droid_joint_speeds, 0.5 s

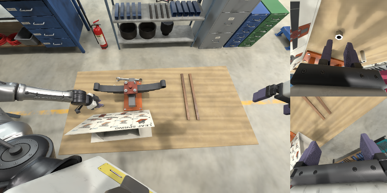R joints 116 54 -113 98 -76 86 -139, 530 -330 1237, 0 0 -100, 0 -100 0, 94. L joints 49 88 -105 121 43 -31 22, 265 430 883, 21 -14 -97, 57 82 0, 30. Torso joints 471. Base. Camera 211 26 1595, 33 17 -93, 46 -89 0

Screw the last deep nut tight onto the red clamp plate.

[0.00, 0.00, 0.00, 0.00, 0.00, 0.00, 0.00, 0.00, -0.06, -0.15, -0.01, -0.15, -0.09, 0.06, 0.09, 0.68, 0.000, 0.000, 0.000, 0.000]
